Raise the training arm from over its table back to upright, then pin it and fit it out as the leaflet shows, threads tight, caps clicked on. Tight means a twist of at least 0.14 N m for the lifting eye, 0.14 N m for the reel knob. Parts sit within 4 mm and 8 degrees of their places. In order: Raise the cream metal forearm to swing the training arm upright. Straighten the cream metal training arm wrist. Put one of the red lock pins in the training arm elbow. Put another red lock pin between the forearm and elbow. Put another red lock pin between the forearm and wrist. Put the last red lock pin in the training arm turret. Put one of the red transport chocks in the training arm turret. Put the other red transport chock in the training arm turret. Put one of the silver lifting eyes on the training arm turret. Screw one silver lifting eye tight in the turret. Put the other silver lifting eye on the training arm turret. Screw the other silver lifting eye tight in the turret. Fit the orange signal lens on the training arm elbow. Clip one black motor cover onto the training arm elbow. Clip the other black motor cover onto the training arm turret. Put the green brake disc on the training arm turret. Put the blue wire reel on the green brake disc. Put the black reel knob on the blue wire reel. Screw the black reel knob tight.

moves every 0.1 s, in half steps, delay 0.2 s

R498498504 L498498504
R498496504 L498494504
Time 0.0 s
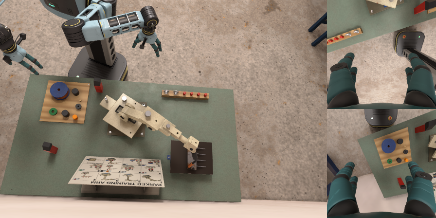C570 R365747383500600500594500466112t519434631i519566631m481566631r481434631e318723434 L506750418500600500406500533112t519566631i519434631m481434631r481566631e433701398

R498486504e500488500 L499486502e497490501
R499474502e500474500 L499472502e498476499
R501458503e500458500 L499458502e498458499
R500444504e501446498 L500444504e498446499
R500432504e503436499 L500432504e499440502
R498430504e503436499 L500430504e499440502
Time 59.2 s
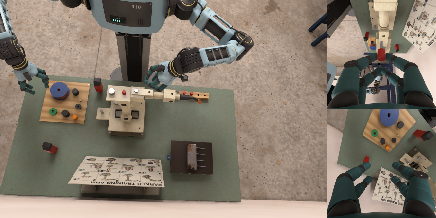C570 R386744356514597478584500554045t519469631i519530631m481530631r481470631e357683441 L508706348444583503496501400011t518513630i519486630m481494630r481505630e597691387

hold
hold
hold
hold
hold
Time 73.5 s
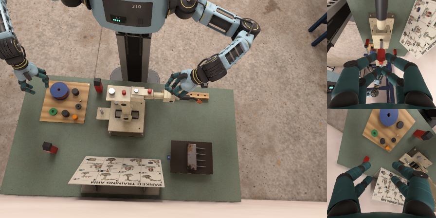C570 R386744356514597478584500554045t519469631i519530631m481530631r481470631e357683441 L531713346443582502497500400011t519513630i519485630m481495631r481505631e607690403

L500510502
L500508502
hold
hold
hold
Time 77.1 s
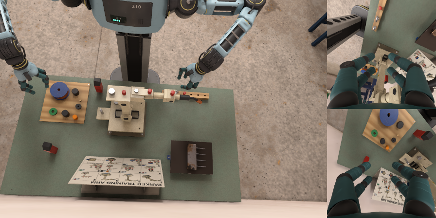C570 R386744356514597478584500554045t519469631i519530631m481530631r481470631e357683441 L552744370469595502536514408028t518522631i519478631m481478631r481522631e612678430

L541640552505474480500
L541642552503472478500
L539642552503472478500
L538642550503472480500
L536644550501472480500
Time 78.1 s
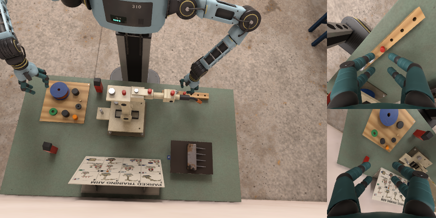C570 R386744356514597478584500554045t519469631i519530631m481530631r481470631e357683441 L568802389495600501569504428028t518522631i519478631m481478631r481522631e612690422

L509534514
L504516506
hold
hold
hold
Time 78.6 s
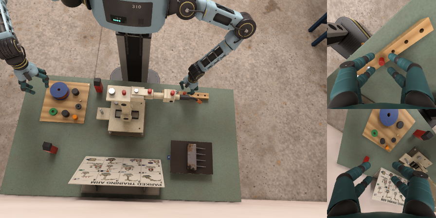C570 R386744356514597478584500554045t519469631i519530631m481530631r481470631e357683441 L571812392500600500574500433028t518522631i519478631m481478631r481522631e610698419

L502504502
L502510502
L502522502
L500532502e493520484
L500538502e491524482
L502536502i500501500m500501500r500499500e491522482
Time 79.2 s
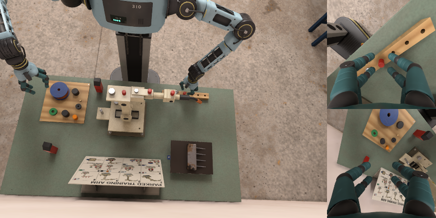C570 R386744356514597478584500554045t519469631i519530631m481530631r481470631e357683441 L571815392500600500574500433028t518522631i519478631m481478631r481522631e610699419

L500530502t500496499i500507498m500507498r500493498
L500522502t500496500i500505500m500505500r500495500
Lt500496500i500505500m500504500r500495500
Lt500496501i500503501m500503501r500496501
L500502502t500496500i500504500m500504500r500496500
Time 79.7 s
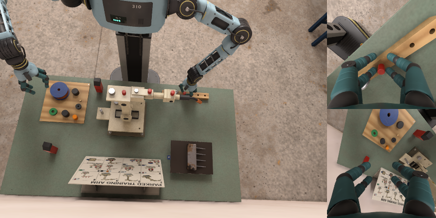C570 R386744356514597478584500554045t519469631i519530631m481530631r481470631e357683441 L571821392500600500574500433020t518518631i519482631m481482630r481517631e608703416

Lt500495500i500505500m500504500r500495500
Lt500495500i500505500m500499500r500500499
Lt500495500i500505500m500499500
Lt500495500i500505500
Lt500495500i500505500
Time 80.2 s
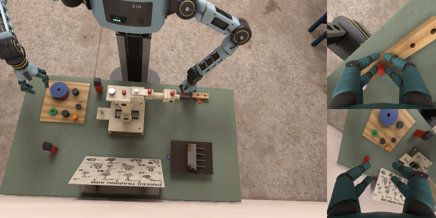C570 R386744356514597478584500554045t519469631i519530631m481530631r481470631e357683441 L571821392500600500574500433007t518512631i519488631m481483631r481516631e608704415

Lt500495500i500505500r500501500
Lt500499499i500503499m500504499r500497499
Lt500495497i500510495m500512496r500489497
L500498502t500497498i500505497m500507498r500494498
L500492502t500497499i500504498r500495499
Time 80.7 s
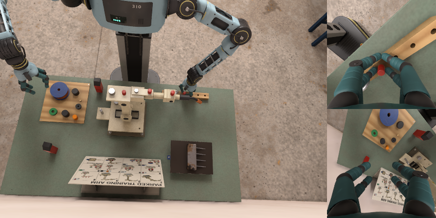C570 R386744356514597478584500554045t519469631i519530631m481530631r481470631e357683441 L571821392500600500574500433000t518507631i519494631m481485631r481515630e608704415

L500482502
L500466502
L502452502
L506434500498498500500
L506420496
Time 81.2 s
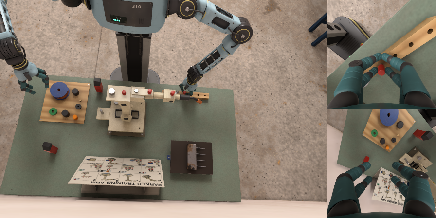C570 R386744356514597478584500554045t519469631i519530631m481530631r481470631e357683441 L571818392500600500574500433000t518506631i519494630m481485631r481515631e609702416

L498406492500496500500
L483398487
L455398480500496500500t500498499
L427404475500494500500
L399418473500494500500
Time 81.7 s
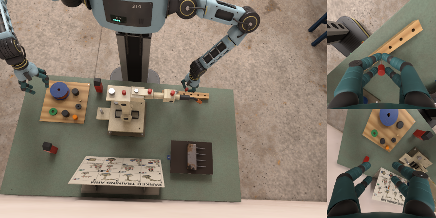C570 R386744356514597478584500554045t519469631i519530631m481530631r481470631e357683441 L570801391500600500575500434000t518506631i519494630m481485631r481515631e611691422

L381432472500494500500
L368448470500494500500i500503498
L361458473500492502500
L352466471500492502500e443596393
L345474473500492502500
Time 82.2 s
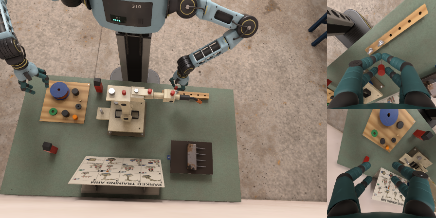C570 R386744356514597478584500554045t519469631i519530631m481530631r481470631e357683441 L549786385501600500578499438000t518507631i519494630m481485631r481515631e610695417

L340482472500494500500i500504499
L339490474500494500500
L343500473500494500500
L351512477500492502500
L361528479498492502500e371560438
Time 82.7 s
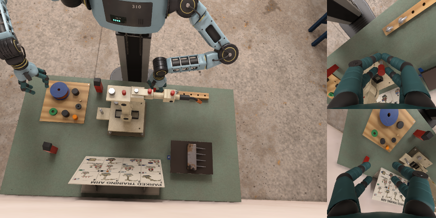C570 R386744356514597478584500554045t519469631i519530631m481530631r481470631e357683441 L518783379501600500581500442000t518506630i519493630m481485631r481515631e594715395

L371544482498494502500
L389562485498494502500
L409576488
L438578491498496502500
L464572496
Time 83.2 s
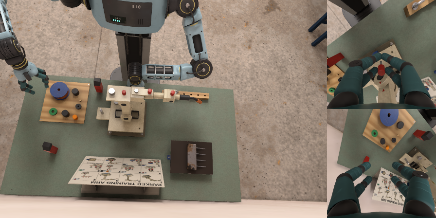C570 R386744356514597478584500554045t519469631i519530631m481530631r481470631e357683441 L491791374501600501584499446000t518506630i519493631m481485631r481515631e568728382

L484552499
L496534500
Li500503498
hold
hold
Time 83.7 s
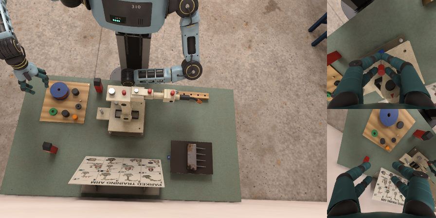C570 R386744356514597478584500554045t519469631i519530631m481530631r481470631e357683441 L484802373501600500585500447000t518506630i519493631m481485631r481515631e559733383

hold
L502500502
hold
hold
hold
L504500502
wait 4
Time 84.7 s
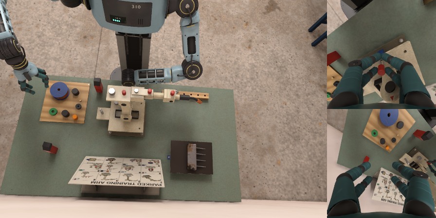C570 R386744356514597478584500554045t519469631i519530631m481530631r481470631e357683441 L485803373500600500585500447000t518506630i519493630m481485631r481515631e559734383

L502500502498500500500
L502502502496500498500
L502506502494500498500
L502508502
L502510502
L502510502498500500500
L502508502
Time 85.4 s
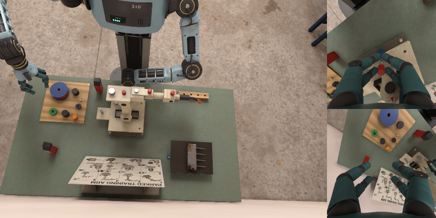C570 R386744356514597478584500554045t519469631i519530631m481530631r481470631e357683441 L485804373501600498585498447000t518506630i519493630m481485631r481515631e559734383

hold
hold
hold
R506500504502492502500t500496500i500505501m500505501r500495500 L502502502i500504499
R514502507504484504500 L502508502
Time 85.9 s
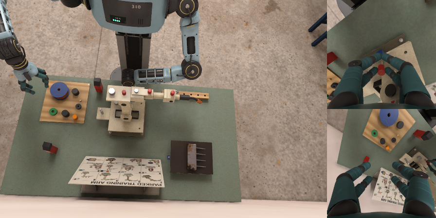C570 R386744356514597478584500554045t519469631i519530631m481530631r481470631e357683441 L485805373501600497585497447000t518506630i519493630m481485631r481515631e558734384

R525506513508466506500i500504500m500504500r500496500 L502514502
R537508516512450507500 L502520502
R547512520516434509500 L502524502
R553514524518424509500 L502526502
R557518525520416505500 L502522502
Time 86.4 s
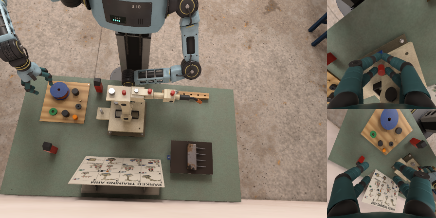C570 R390745358514598485572500569053t519465631i519535631m481535631r481465631e357683438 L485808373501600497585497447000t518506630i519493631m481485631r481515631e558735384

R561518527522410503500 L502516502
R563518527524408499500 Lt500502500i500499499m500503499r500497499
R565518529524406495500 L502502502t500510501i500491501m500498500r500502500
R565520529523408489500 Lt500514501i500485501m500495500r500505500
R563518527523412485500 L502498502t500509500i500490501m500498500r500502500
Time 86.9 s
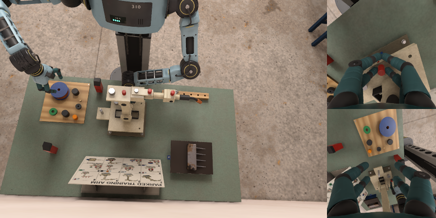C570 R402749363513599511514487598054t519465631i519535631m481535631r481465631e358688423 L485811373501600497585497447002t518510631i519491630m481484631r481516631e557736385

R563518527525412481500e521522429 L502488502t500508500i500491500m500495500r500505500
R563520529525410477500e528520423 L502476502t500504500
R565520529527410473500 L508454502500508504500i500497500
R565520529527412469500 L514430503498518510500t500505500i500495500m500494500r500506500
R565520529526414463500 L532402502499536516500t500508500i500491500m500491500r500509500
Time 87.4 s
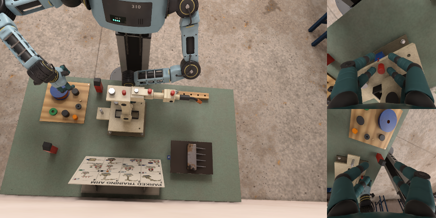C570 R415754369511593536452473584054t519465631i519535631m481535631r481465631e362692409 L485808373501600497584498446028t518522631i519478631m481479631r481521631e558735384

R566520531528416459500 L552382506497550524500e606434489
R566520531528420455500 L578372506495566530500
R565520529528424455500 L600374507494574534500t500502500
R557518527524434457500 L615384509490576537500
R549516524520444461500 L623396508488574537500
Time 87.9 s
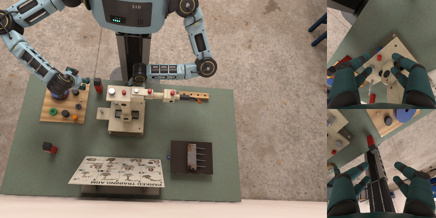C570 R426757375508582557411480542054t519465631i519535631m481535631r481465631e368697398 L493789373486599497565507424044t518530631i519470631m481470631r481530631e573726383

R537512518516458467500 L631406510484572537500
R525508513511470475500 L637414510480570537500
R514504509 L641422507480560533500
L640426505481550527500
R500500504502498498500 L644430503485534521500
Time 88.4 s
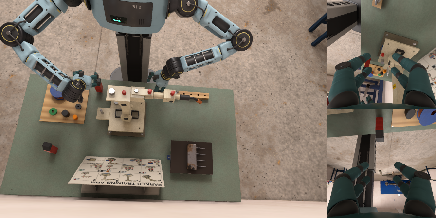C570 R434760378505572569400499508054t519465631i519535631m481535631r481465631e376704391 L518769375461592501517509402045t518531631i519469631m481470631r481530631e605701403

L648432505489522515500
R498500500500500500500 L652434503492512508500e494424624
L650438505
L638446505498504504500
L620454506
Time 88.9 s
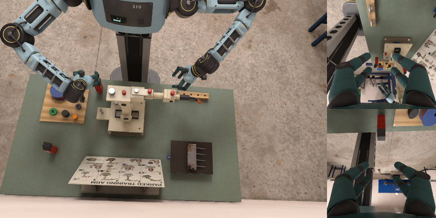C570 R435760379505571570400501506054t519465631i519535631m481535631r481465631e377704390 L548755376451587502497501400045t518531631i519469631m481470631r481530631e612678433

L592466506
L566476505
L538486502
L518492501
hold
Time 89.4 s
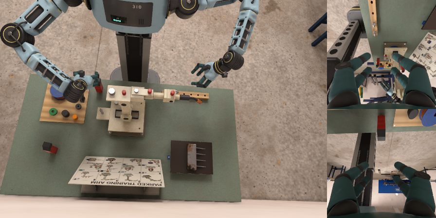C570 R435760379505572570400501506054t519465631i519535631m481535631r481465631e377705390 L569748377449586502496500400045t518531631i519469631m481470631r481530631e609672446

L502498502
hold
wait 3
R496500502 L496498502
hold
hold
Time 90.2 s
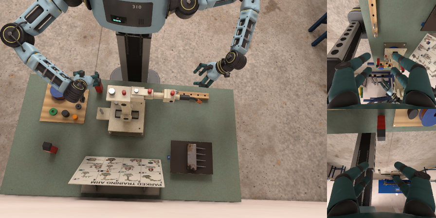C570 R435760379505572570400500506054t519465631i519535631m481535631r481465631e376705390 L570747377449586502496500400045t518531631i519469631m481470631r481530631e609672446

hold
R498500502
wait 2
R498502502 L498502504
R498510502e502508498 L498510504e500514500
R498524502e502520498 L498524504e500528500
R498540502e502536498 L498538502e502544500
R500554500e502548498 L498552502e502550496
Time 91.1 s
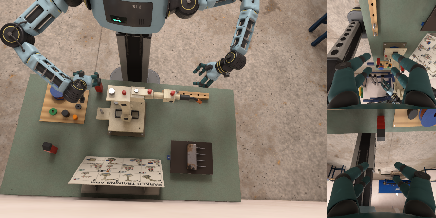C570 R435761379505572570400500506054t519465631i519535631m481535631r481465631e376705390 L570748377449586502496500400045t518531631i519469631m481470631r481530631e609672446

R500562500e504556498 L498560500e502554494
R500560502e502556498 L498560502e502554496
R498556502e500556500 L500556502e500556498
R498556504e500558500 L500556504e500558498
R498558502e500558500 L498556502e500558498
